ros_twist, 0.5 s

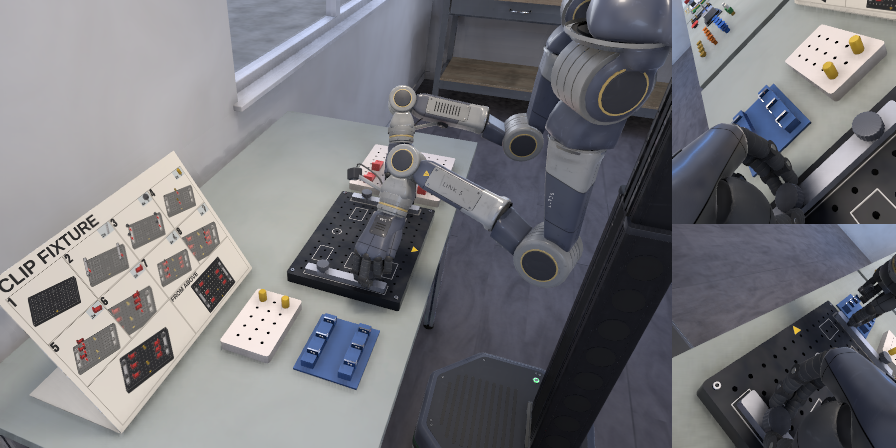R 388 -65 35, 0 0 -100, -33 94 0, 18, tips 15 30 124, 24 63 125, 7 63 124, -10 40 62, -21 39 56. L 388 235 34, 0 0 -100, -17 -98 0, 18, tips 15 -30 124, 23 -63 125, 5 -62 124, -10 -40 62, -21 -39 56. Base. Camera 196 962 709, 28 -76 -59, -94 -35 1

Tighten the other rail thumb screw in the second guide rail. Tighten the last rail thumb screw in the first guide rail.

right_twist: {linear: {x: -0.001, y: -0.001, z: 0.000}, angular: {x: -0.02, y: 0.01, z: -1.74}}
right_gripper: {position: 0.003}
right_thumb: {thumb_x: 0.001, thumb_y: 0.002, thumb_z: 0.000}
right_index: {index_x: -0.001, index_y: -0.002, index_z: 0.000}
right_middle: {middle_x: -0.002, middle_y: -0.003, middle_z: -0.001}
right_ring: {ring_x: 0.000, ring_y: 0.001, ring_z: -0.005}
right_little: {little_x: -0.001, little_y: -0.001, little_z: -0.004}
left_twist: {linear: {x: 0.001, y: 0.000, z: -0.001}, angular: {x: -0.01, y: 0.00, z: -1.75}}
left_gripper: {position: 0.003}
left_thumb: {thumb_x: -0.001, thumb_y: 0.003, thumb_z: 0.002}
left_index: {index_x: 0.001, index_y: 0.000, index_z: 0.000}
left_middle: {middle_x: 0.001, middle_y: -0.002, middle_z: 0.002}
left_ring: {ring_x: 0.000, ring_y: -0.001, ring_z: -0.006}
left_little: {little_x: -0.002, little_y: -0.002, little_z: -0.006}
cmd_vel: {linear: {x: 0.000, y: 0.000}, angular: {z: 0.000}}
